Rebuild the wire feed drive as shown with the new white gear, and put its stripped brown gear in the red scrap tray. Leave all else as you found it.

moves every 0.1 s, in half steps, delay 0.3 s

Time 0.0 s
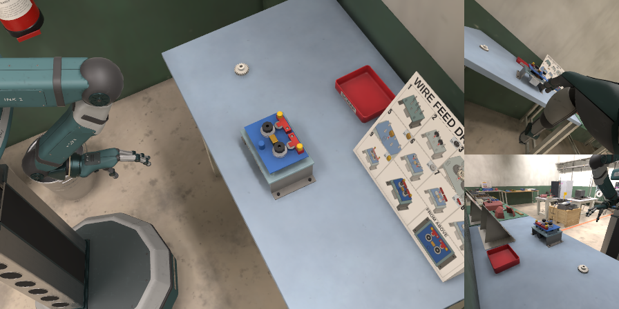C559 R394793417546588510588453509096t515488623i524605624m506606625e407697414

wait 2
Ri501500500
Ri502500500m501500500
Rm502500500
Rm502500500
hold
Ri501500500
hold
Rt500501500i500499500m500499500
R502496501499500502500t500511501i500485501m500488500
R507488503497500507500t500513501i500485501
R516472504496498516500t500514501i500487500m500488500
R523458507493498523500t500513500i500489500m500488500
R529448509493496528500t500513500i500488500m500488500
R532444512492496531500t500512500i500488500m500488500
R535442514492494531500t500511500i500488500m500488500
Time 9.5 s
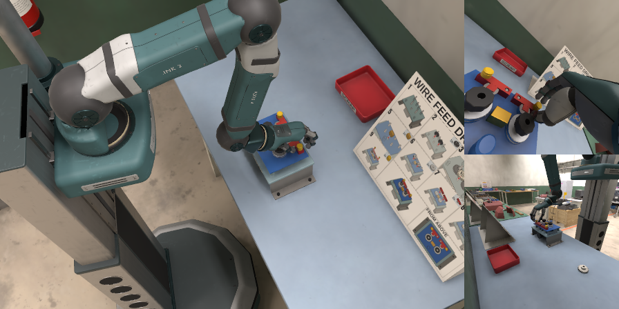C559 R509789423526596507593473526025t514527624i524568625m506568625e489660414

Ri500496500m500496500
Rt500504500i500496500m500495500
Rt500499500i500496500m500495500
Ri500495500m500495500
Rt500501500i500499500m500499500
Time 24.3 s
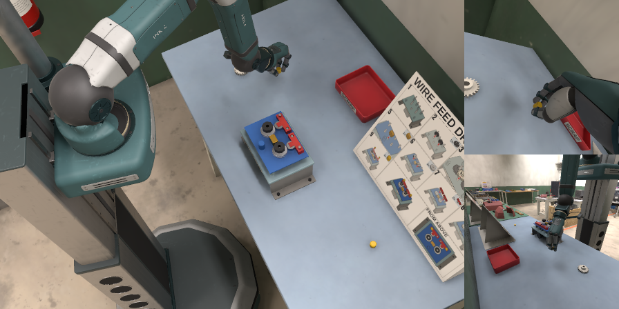C559 R498800498507599508566489575007t515534624i524556625m506556626e465663454

R499546513
R499530504
R498516499t501510497i498494498m500496498
R500506500t501508498i498495498m500497498
hold
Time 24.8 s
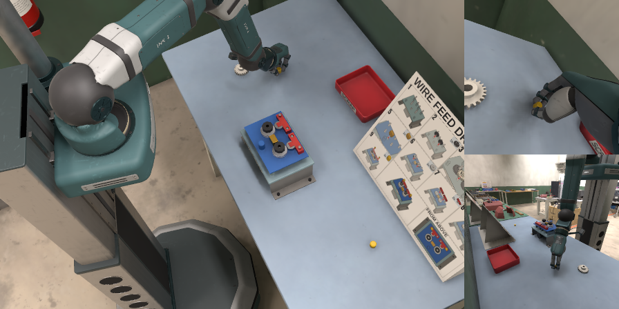C559 R498815509505600507562492578007t515534624i524556625m506556626e462681458

hold
hold
Rt500506498i499496498m500497499
Rt500502500i500499500m500499500
Rt500499500i500501500m500501500
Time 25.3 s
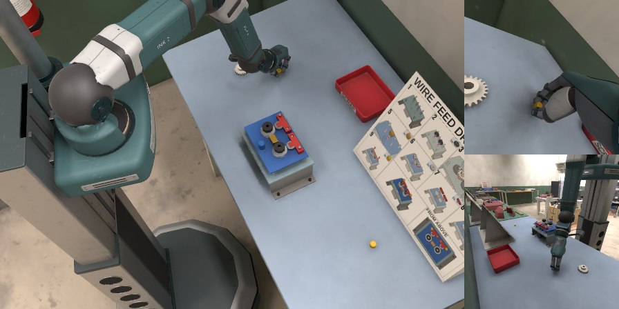C559 R498816509506600507562491578008t515534624i523556625m506557625e462683458

Rt500497500i500503500m500503500
Rt500494500i500505500m500505500
Rt500490500i500511500m500511500
Rt500489500
Rt501490500i500505500m500505500
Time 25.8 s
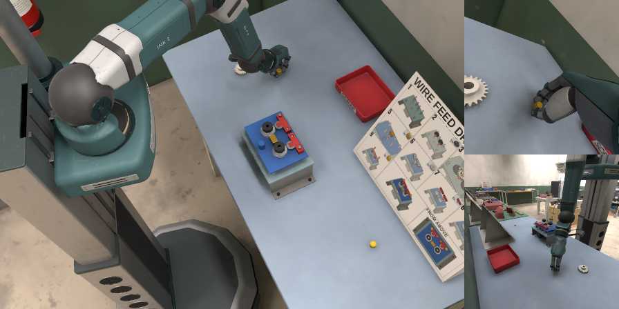C559 R498816509506600507562491578012t515532624i524559625m506559626e462683458

hold
hold
hold
hold
Rt500498501
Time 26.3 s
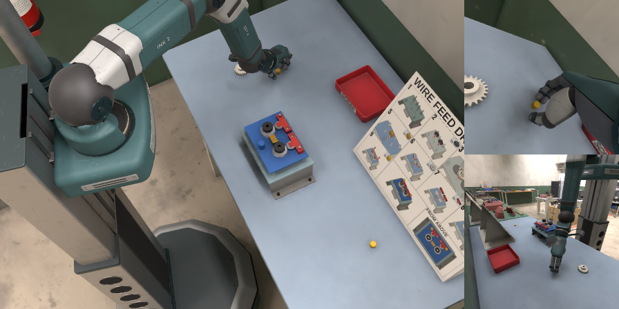C559 R498816509506600507562491578031t515523624i524568625m506568626e462683458

hold
Rt500499501
R500500500
R500484500t500499501
R501462498t500492500i500507500m500507500
R500442489502504501500t500494500i500508500m500508500
R498434473503508503500t500497500
R496436451504514506500
R494440433505520509500t500501500
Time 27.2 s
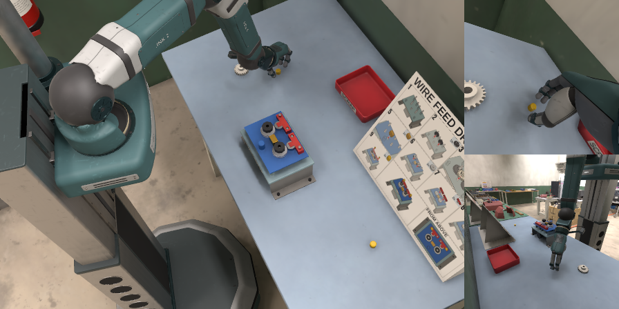C559 R498810508505600507563491577041t515517625i524574626m506574626e462676458

R493446424506522511500
R492446422506524511500
R492446422507524509500
R492448422507524509500
R493450420507524509500
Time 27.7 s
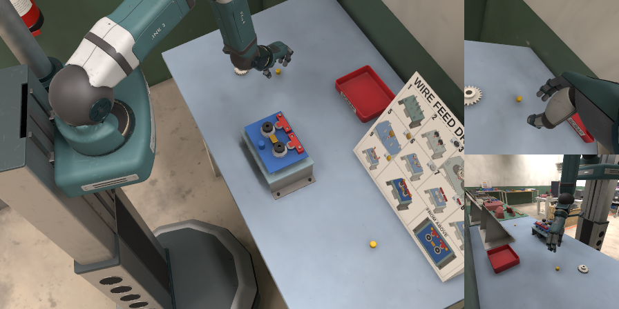C559 R496794493500599512575492565044t515517625i524576626m506576626e465658452

R494454416506526511500
R491464413507528509500
R491476408507528509500
R490488404507530509500
R491496402508532507500
